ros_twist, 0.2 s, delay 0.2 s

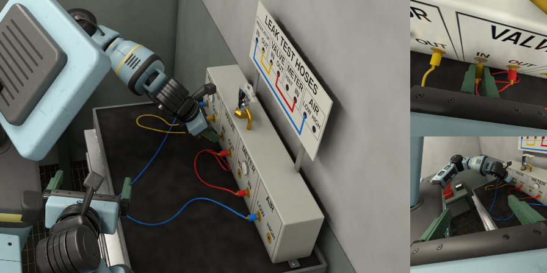R 265 -153 345, 28 91 -29, 95 -31 -4, 110. L 640 222 54, 62 0 -78, -1 -100 -1, 13. Camera 203 -826 1072, 27 69 -67, 95 -29 9

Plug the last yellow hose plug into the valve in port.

right_twist: {linear: {x: 0.001, y: 0.000, z: 0.000}, angular: {x: 0.00, y: 0.00, z: 0.00}}
right_gripper: {position: 0.110}
left_twist: {linear: {x: 0.025, y: 0.000, z: 0.000}, angular: {x: 0.02, y: -0.01, z: -0.02}}
left_gripper: {position: 0.000}
